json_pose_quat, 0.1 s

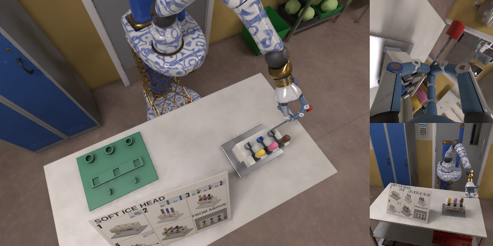R 696 181 181, 74 1 -67, 67 -9 74, 1, tips 0 -12 132, 6 3 132, -6 3 132. Base. Camera 747 -327 886, -34 20 -92, 54 84 -2
{"arm": {"position": [0.696, 0.181, 0.181], "rotation": [0.272, 0.675, 0.616, 0.302], "gripper": 0.001, "thumb": [0.000, -0.012, 0.132], "index": [0.006, 0.003, 0.132], "middle": [-0.006, 0.003, 0.132]}, "base": [0.000, 0.000, 0.000]}

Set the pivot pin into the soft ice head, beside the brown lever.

{"arm": {"position": [0.720, 0.228, 0.166], "rotation": [0.282, 0.666, 0.611, 0.322], "gripper": 0.000, "thumb": [0.000, -0.005, 0.127], "index": [-0.004, -0.003, 0.124], "middle": [0.004, -0.003, 0.124]}}
